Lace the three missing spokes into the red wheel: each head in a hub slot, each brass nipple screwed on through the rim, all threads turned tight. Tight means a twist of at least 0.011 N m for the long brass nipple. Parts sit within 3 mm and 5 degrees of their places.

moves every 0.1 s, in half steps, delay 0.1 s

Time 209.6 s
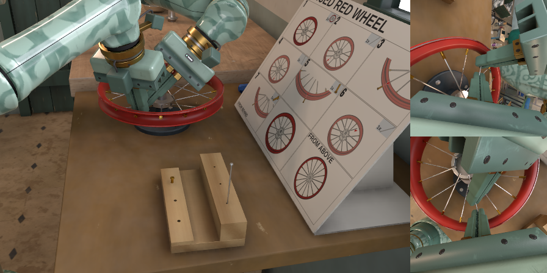C530 R474582417511594533595500468003e421548346 L475579424433569473427432509000e452534479

L500500498490506471500
L502502498485510458500
L502502498484512452500
L504502497483512448500
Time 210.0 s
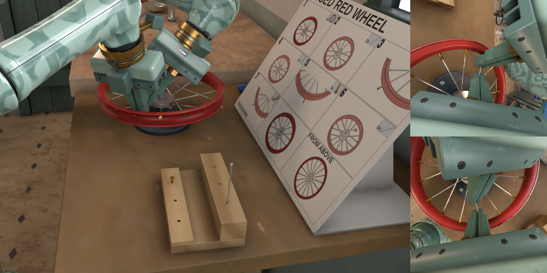C530 R474582417511594533595500468003e421548346 L475580424445579471416448516000e451533487

L504500497481512449500
L504500497481512449500
L504500497483512448500
L503500495481512449500
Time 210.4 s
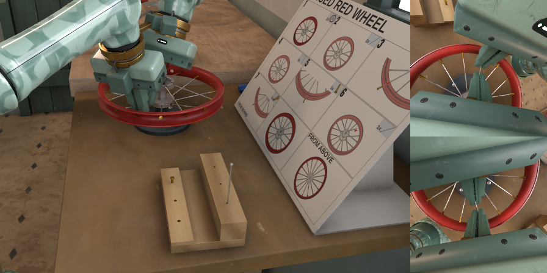C530 R474582417511594533595500468003e421548346 L476580424476590464405486528000e446533502

L503500495481512449500
L503498495481512449500
L503498495481512449500
L503498495481512449500
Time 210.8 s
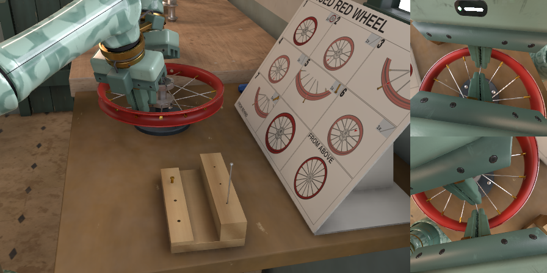C530 R474582417512594533595500468003e421548346 L477580424508588453411528536000e440536514

L503498495481512449500
L503498495485510456500
L501498496487508468510
L499498496493504483500
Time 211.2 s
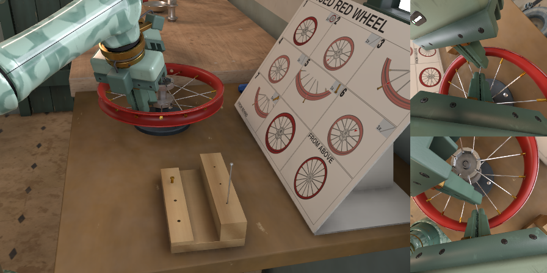C530 R474582417512594533595499468003e421548346 L478579423534573441431562537000e432541523

L500500498
hold
L500500500503498505500
L500502502513492534500
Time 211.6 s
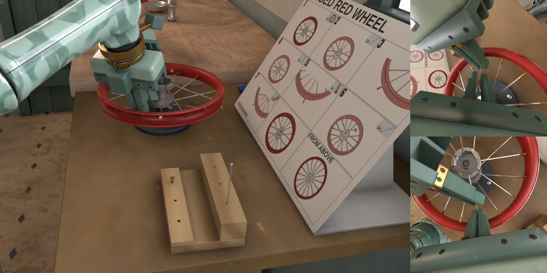C530 R474582417512594533595500468003e421548346 L478579423538568438437569536010e431542525

L496504503526484568500e548464445
L492504502535480591500
L488502502537476603500
L486498503538474609500
